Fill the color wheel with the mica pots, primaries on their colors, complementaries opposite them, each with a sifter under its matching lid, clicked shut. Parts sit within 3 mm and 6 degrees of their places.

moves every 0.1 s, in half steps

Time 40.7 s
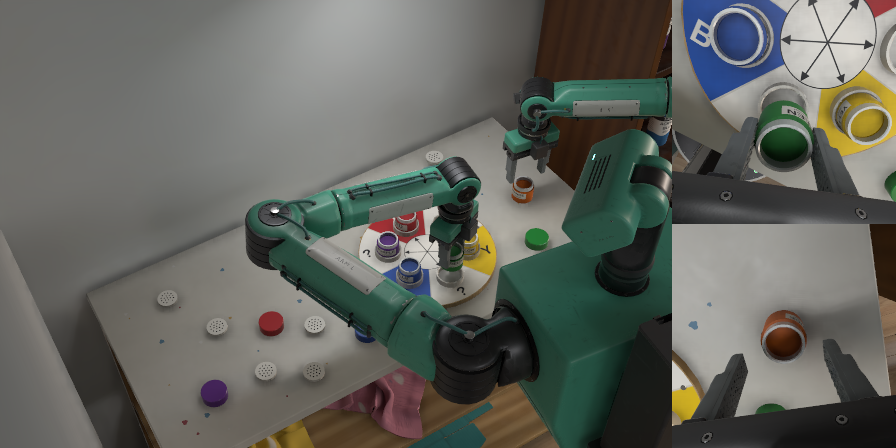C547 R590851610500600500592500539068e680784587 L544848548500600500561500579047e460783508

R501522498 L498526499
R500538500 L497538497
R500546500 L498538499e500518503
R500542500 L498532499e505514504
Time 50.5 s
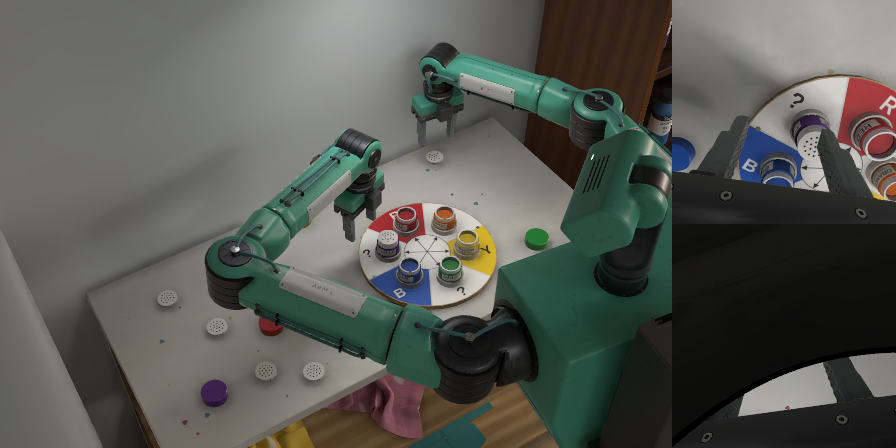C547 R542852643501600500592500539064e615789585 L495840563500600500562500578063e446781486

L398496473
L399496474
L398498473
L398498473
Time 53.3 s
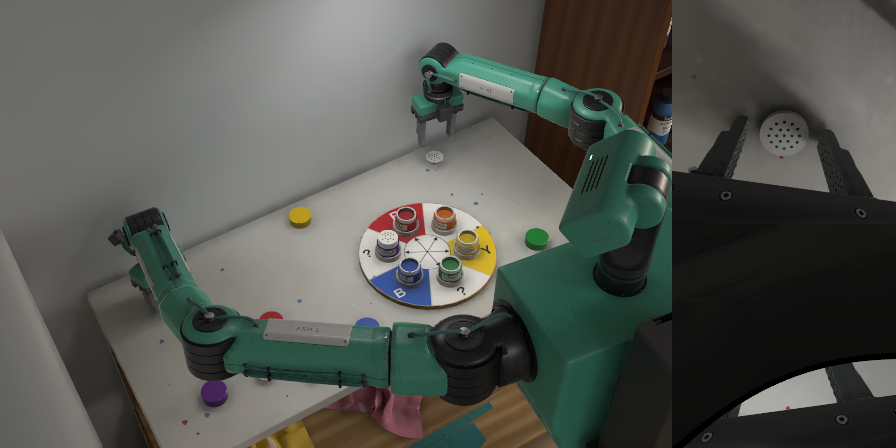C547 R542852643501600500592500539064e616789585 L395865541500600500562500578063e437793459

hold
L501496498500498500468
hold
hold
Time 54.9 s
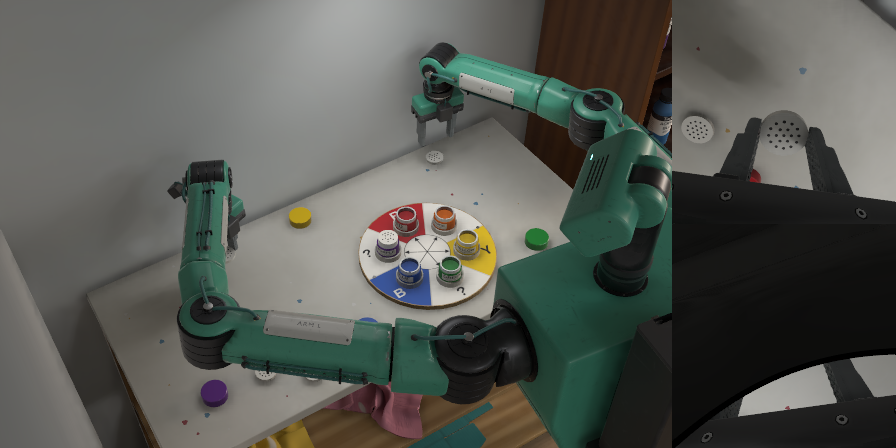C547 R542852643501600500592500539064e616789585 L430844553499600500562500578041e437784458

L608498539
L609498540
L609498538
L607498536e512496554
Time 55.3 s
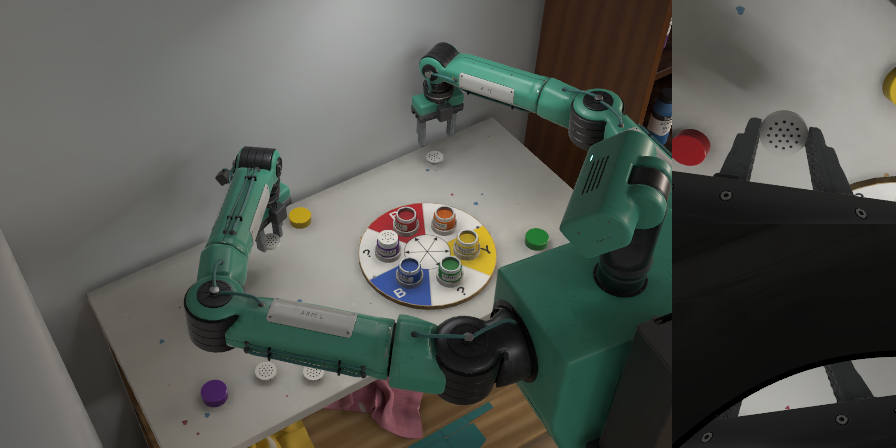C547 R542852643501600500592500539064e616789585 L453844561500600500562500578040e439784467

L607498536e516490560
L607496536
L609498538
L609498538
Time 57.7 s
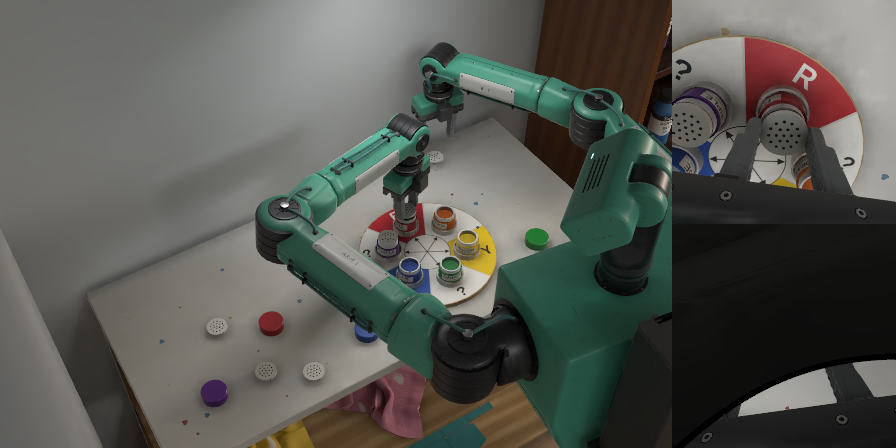C547 R542852643501600500592500539064e616789585 L523852586500600500562500578040e464785513

L500512497
L501508498
L501504498500500500523
hold
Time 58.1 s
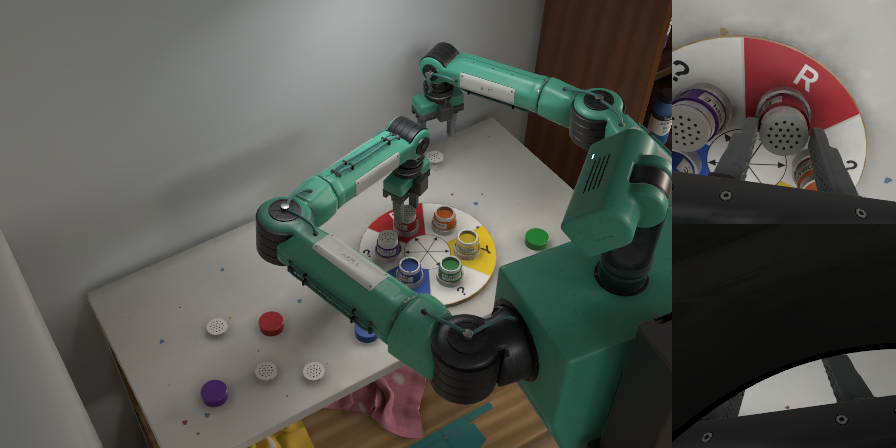C547 R542852643500600500592500539064e616789585 L523853585500600500562500578057e464786513

hold
hold
L501490498
L497464495
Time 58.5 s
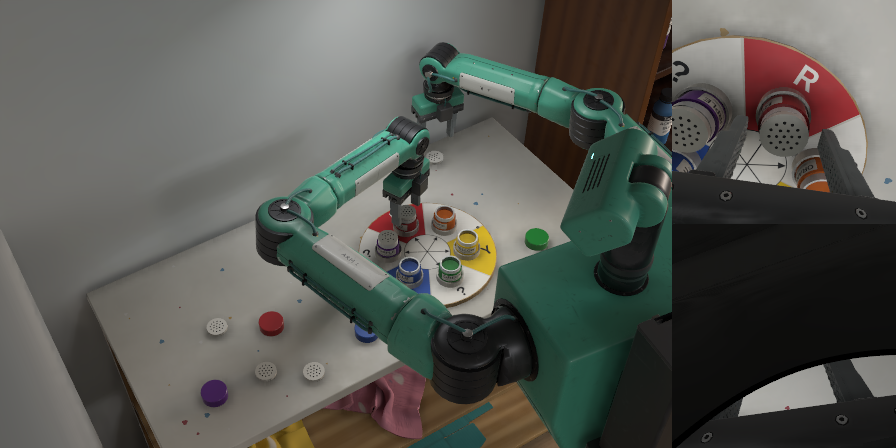C547 R542852643501600500592500539064e616789585 L523852585500600500562500578063e464787513

L486442489e490468487
L455452466
L424476445
L406492435
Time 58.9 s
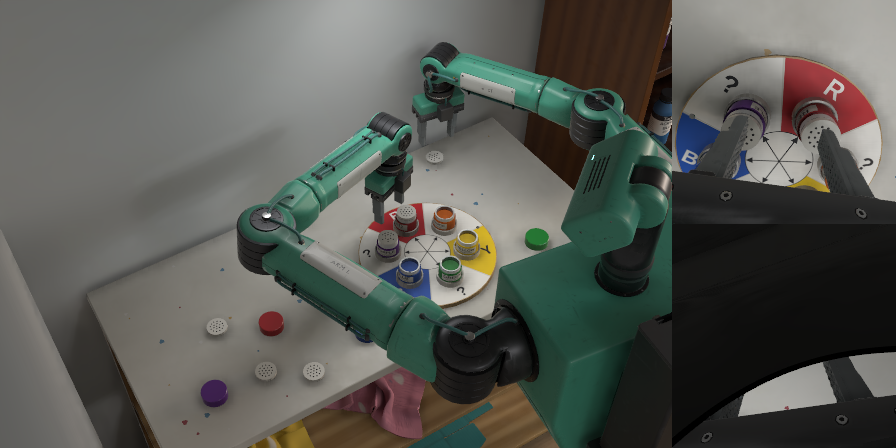C547 R542852643500600500592500539064e616789585 L511844577500600500562500578063e457782504

L404498434e446498417
L406498435
L406498435
L407500434
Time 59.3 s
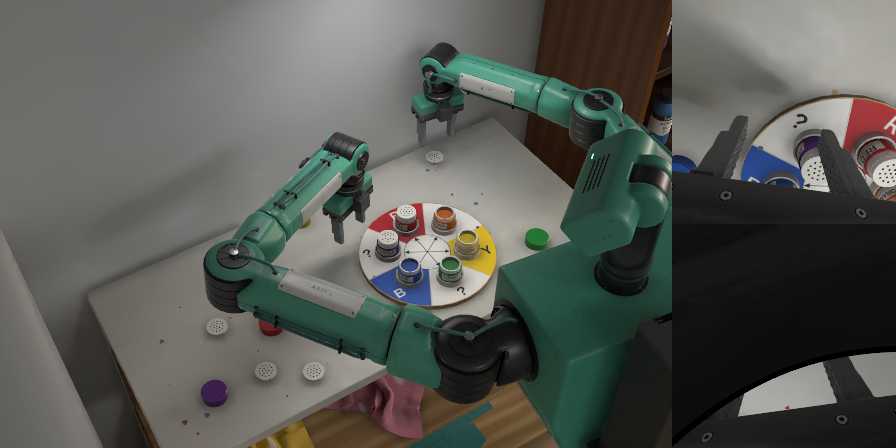C547 R542852643501600500592500539064e616789585 L490844564500600500562500578063e445782485

L407498434
L407498434e474502414
L406498435e479502413
L407496437e483504414
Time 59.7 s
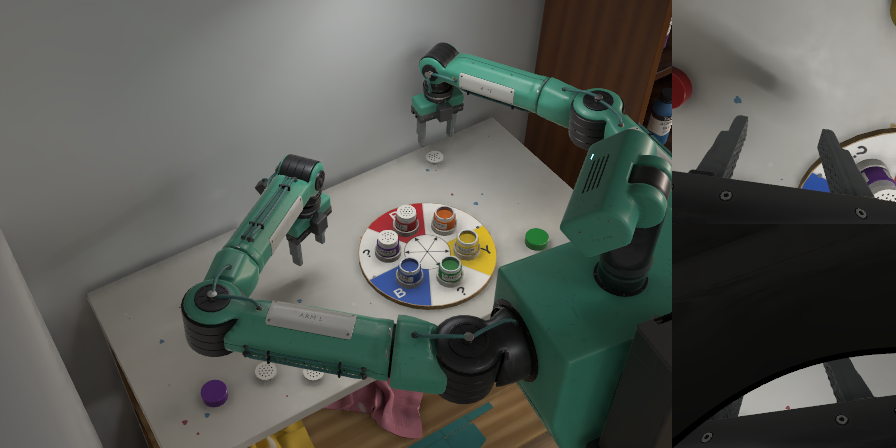C547 R542852643501600500592500539064e615789585 L468844550500600500562500578063e438783464

L407496437e489504421
L407498434e492508421
L407498434e497506425
L407496434
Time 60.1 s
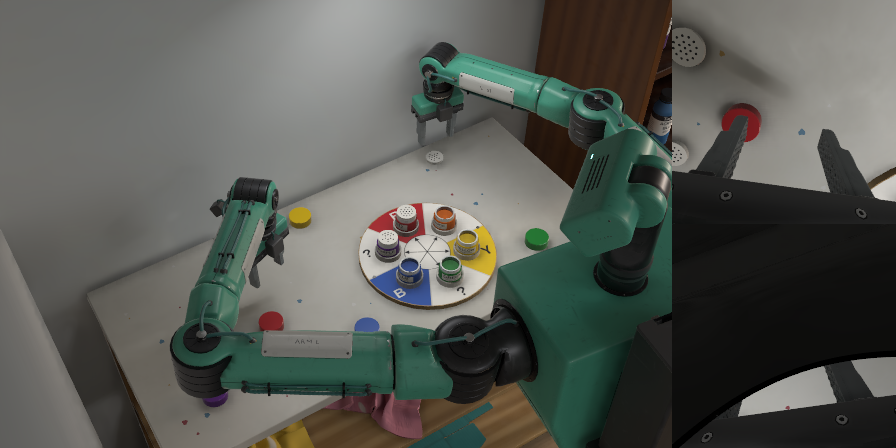C547 R542852643501600500592500539064e615789585 L447844537501600500562500578063e436784445

L408498435
L406498435
L411506438
L431522451
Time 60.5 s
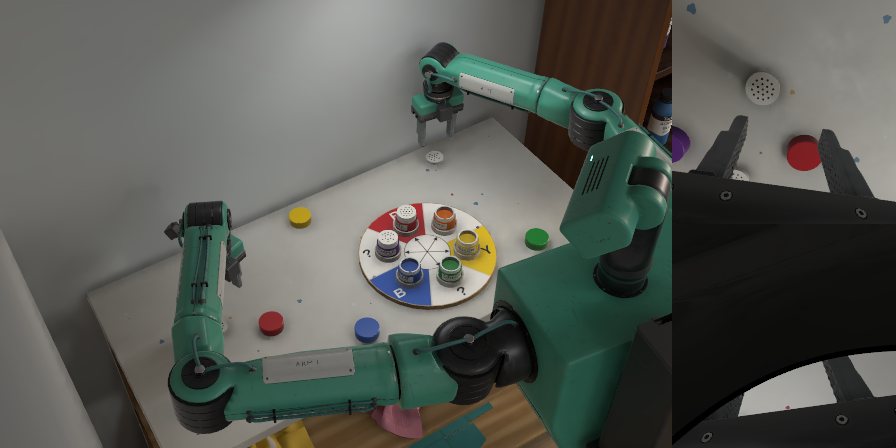C547 R542852643501600500592500539064e615789585 L427846524501600500562500578063e437786432

L453534466
L477524484
L497508495500500503500
L503498500
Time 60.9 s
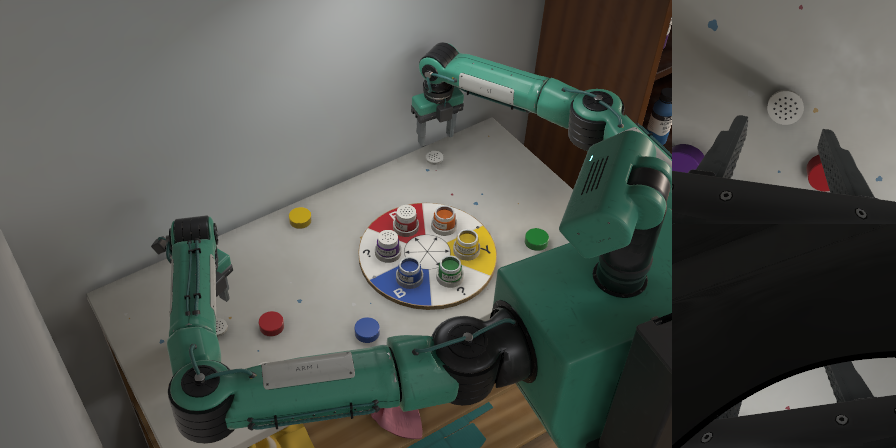C547 R542852643501600500592500539064e615789585 L423850521500600500562500578063e438788428

hold
L503502500
L503532500
L504562501e497506516
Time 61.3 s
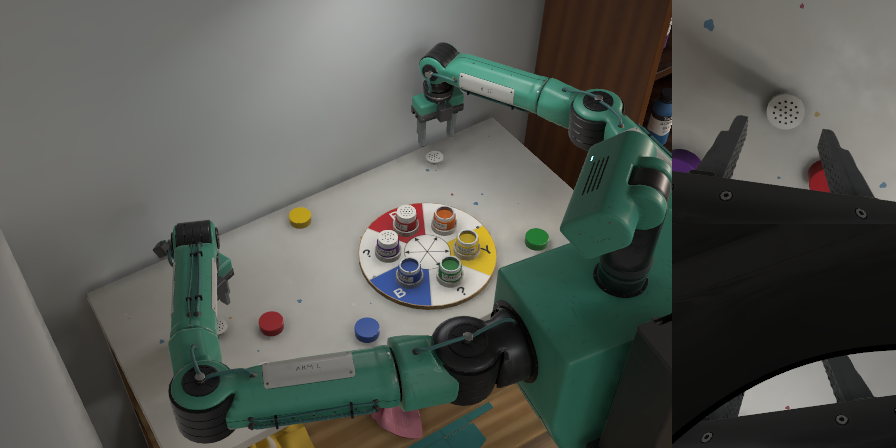C547 R542852643501600500592500539064e615789585 L423855521500600500562500578063e438788429

L504568501e497504516
L503554500
L501530498
hold
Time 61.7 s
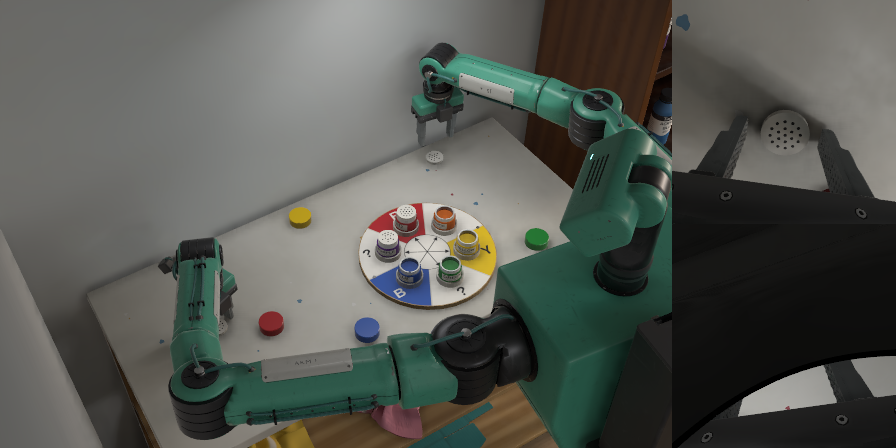C547 R542852643501600500592500539064e615789585 L423866521500600500562500578063e437789431

hold
L503496500500498500467
hold
hold
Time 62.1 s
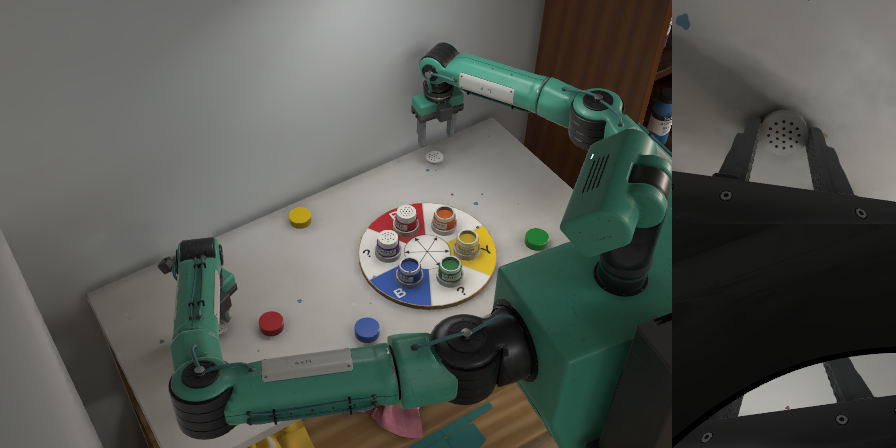C547 R542852643501600500592500539064e615789585 L423865521500600500561500579041e437789431

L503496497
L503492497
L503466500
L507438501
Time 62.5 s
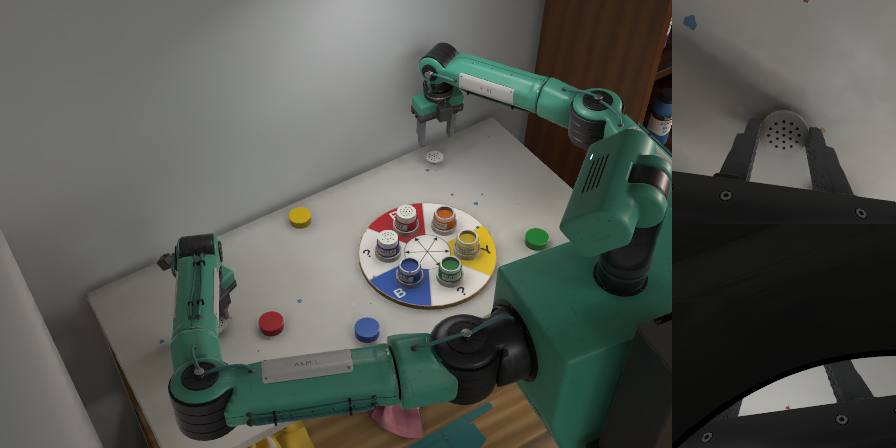C547 R542852643501600500592500539064e615789585 L423861521500600500561500579041e437789430

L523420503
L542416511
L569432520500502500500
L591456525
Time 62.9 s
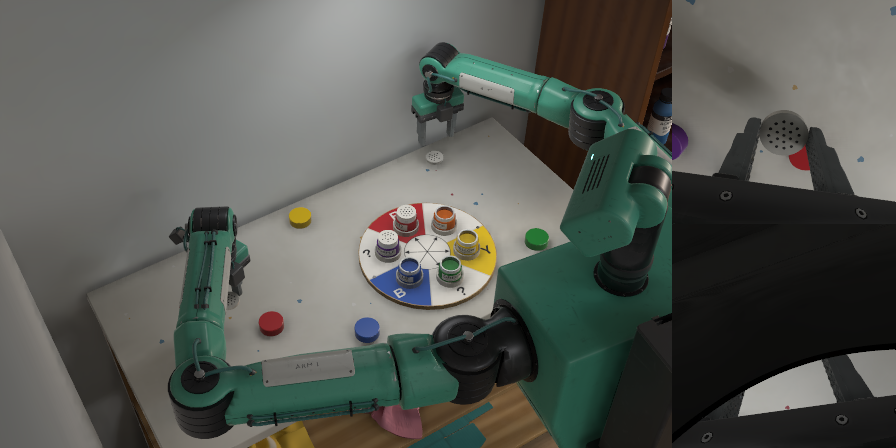C547 R542852643501600500592500539064e615789585 L434846524499600500562500579042e437787430

L601478528e497488532
L602492530
L604496528
L604498528
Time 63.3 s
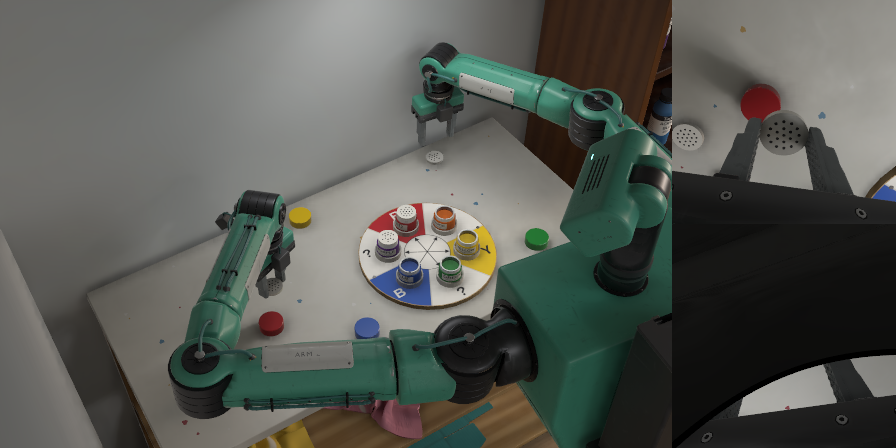C547 R542852643501600500592500539064e615789585 L456844530499600500562501579041e437785437

L605498529
L605498529e499490564
L605498529
L604496528
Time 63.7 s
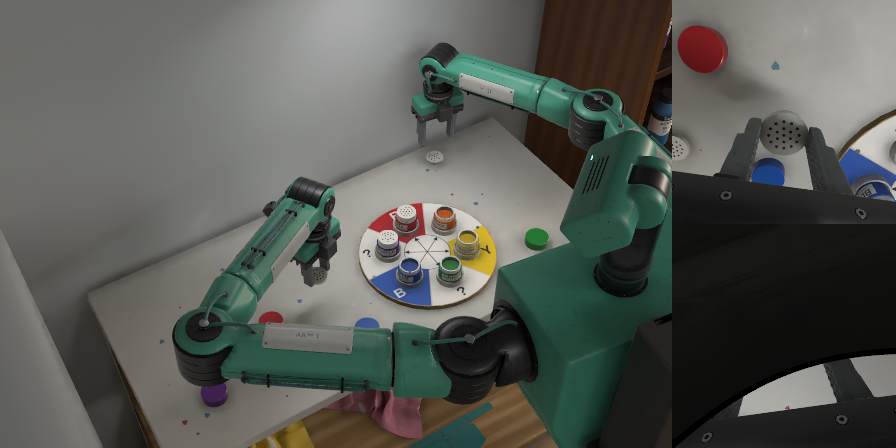C547 R542852643501600500592500539064e615789585 L478844536499600500562500579041e437784450

L604498528
L604498528
L605498529e519494593
L605498529e524490594
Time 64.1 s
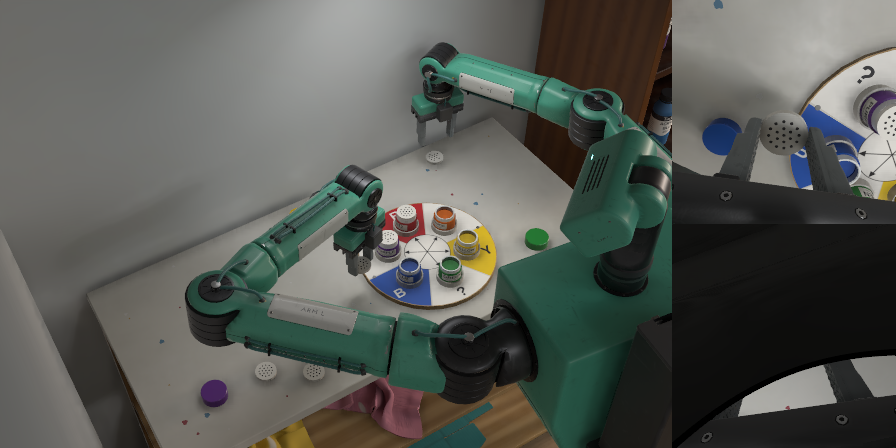C547 R542852643501600500592500539064e615789585 L500844542499600500562501579041e439783468

L606498528e531492598
L602498527e533494592
L586498521
L566498518
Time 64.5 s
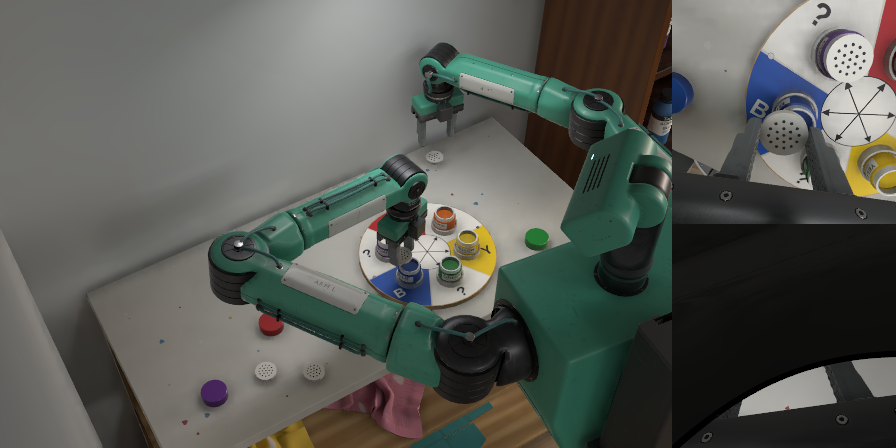C547 R542852643501600500592500539064e615789585 L520844547499600500562501578041e447781488

L536498509
hold
L501498498
hold
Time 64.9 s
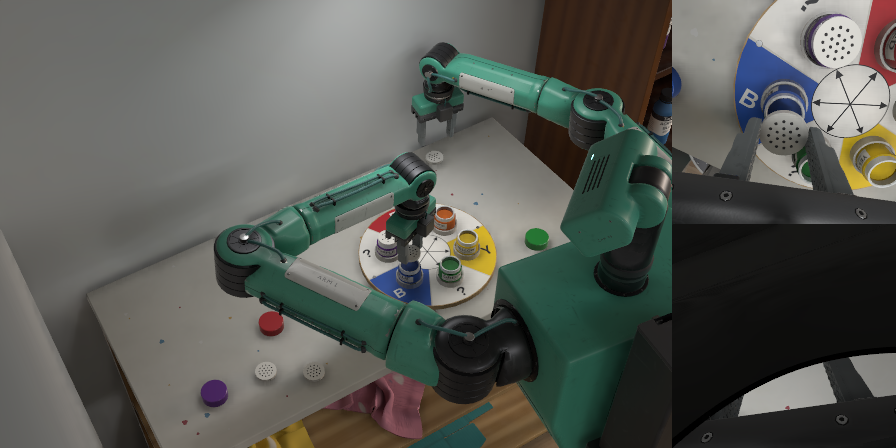C547 R542852643501600500592500539064e615789585 L523844548500600500562500579041e449781492

hold
hold
R503518497 L501518498
R501540496 L500534500
R501554496 L502536501
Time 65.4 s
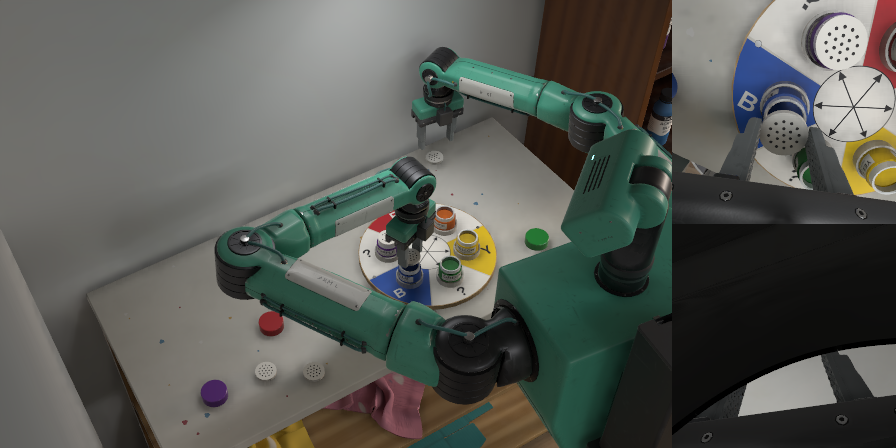C547 R542856642501600500592500539064e615792584 L523848548500600500562500578041e449783492

R503556497502502501500 L502526501
R504546498 L501518498
R504530498 L501512498
R503514497
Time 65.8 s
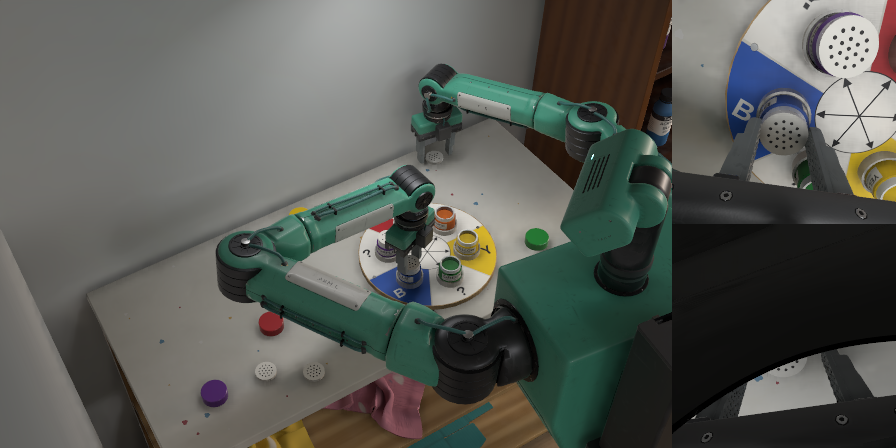C547 R542866642500600500593500538064e614797584 L522853548500600500562500578041e449786492

L501504498
hold
R504498498500500500467 L501504498500500500522
hold
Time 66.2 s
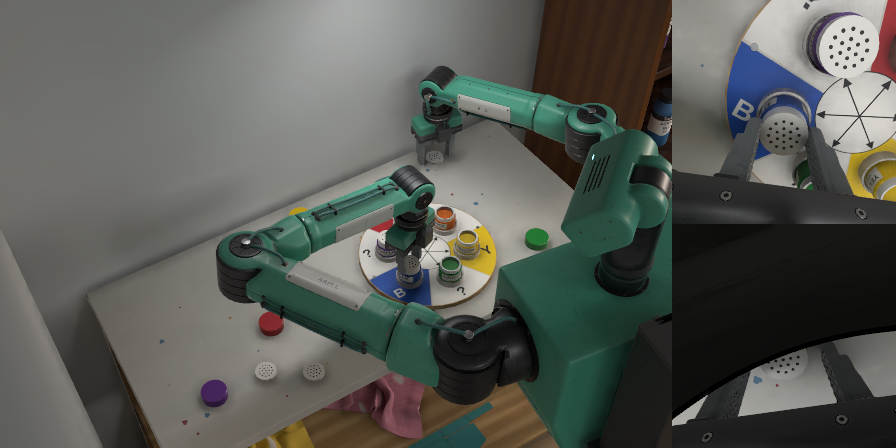C547 R542867642500600500593500538064e614797584 L522853548500600500562500578041e449786492

hold
R503496497
R503492497 L504492498
R503466497 L503468497
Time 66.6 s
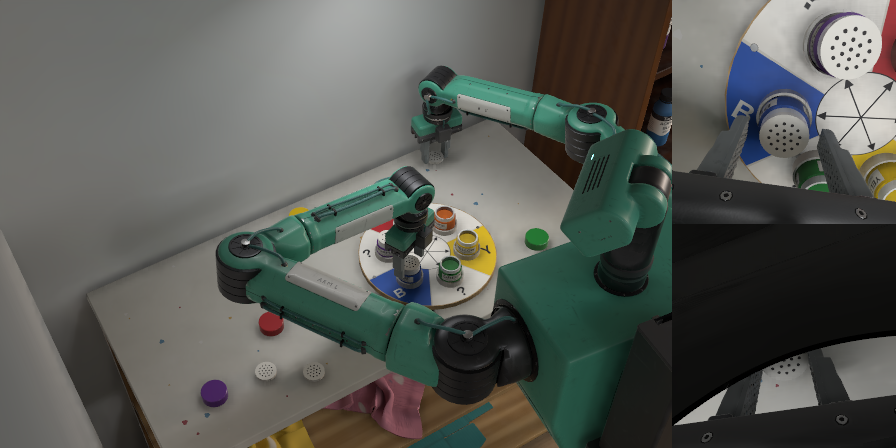C547 R542867642500600500593500538041e614797584 L522853548500600500562500578063e449786492

R502438494 L495444493
R503418477 L475434477e482466462
R504412454 L450438457e471470432
R506430427 L433458443e466486412
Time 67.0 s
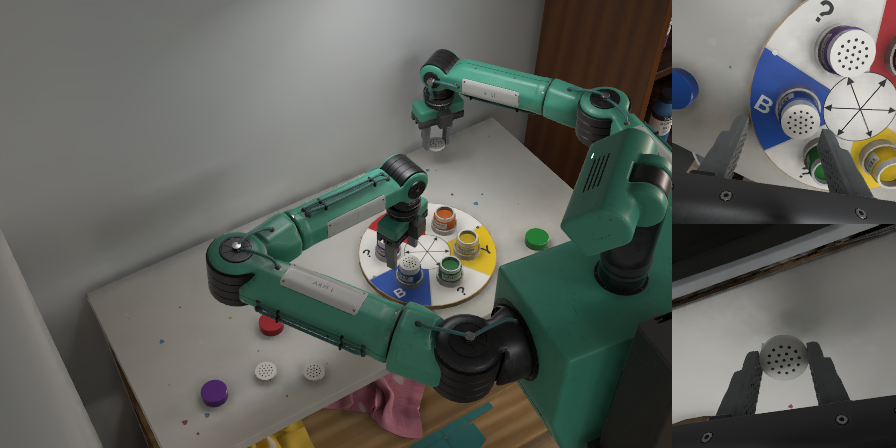C547 R542851638500600501593500538041e621788587 L516841544500600500562500578063e445780484

R505456406 L423478437e466502400
R505480396 L418492436e468510388
R505494393e538488508 L418498436e475514386
R505498390 L420500434e485510389
